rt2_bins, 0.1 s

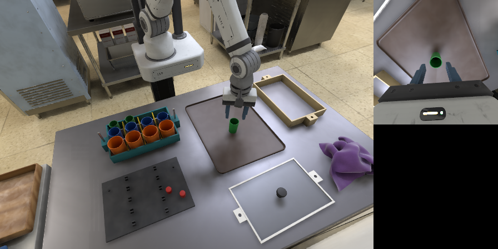R 574 154 99, 0 0 -100, -50 -87 0, 52. Base. Camera 990 -162 649, -62 17 -76, 35 93 -7

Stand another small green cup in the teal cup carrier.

0 128 128 120 128 128 128 136 128 128 128
